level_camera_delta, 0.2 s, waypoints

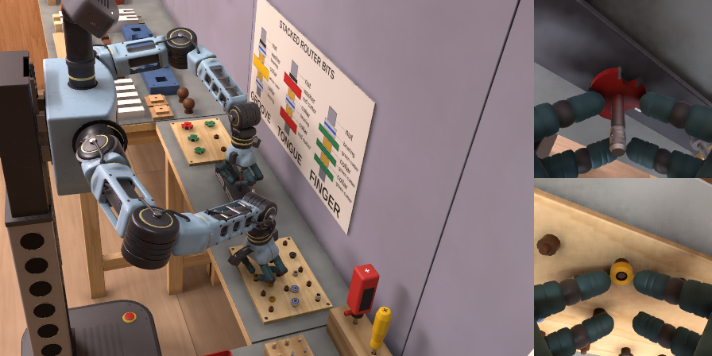R 78 1025 1073, 13 99 12, -68 0 74, 14, tips 19 -16 109, 19 15 109, -19 15 109, -19 -15 109. L 3 983 1377, -2 100 -10, 84 -4 -53, 22, tips 19 18 109, 19 -20 109, -19 -10 105, -19 10 105. Base. Camera 1044, 5 57 82, 100 -9 0

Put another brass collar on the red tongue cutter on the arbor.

R500500500500500500498t500503500i500497500m500498500r500502500 L501501500500500500485t500496498i500507496m500500500r500500500 B501500500
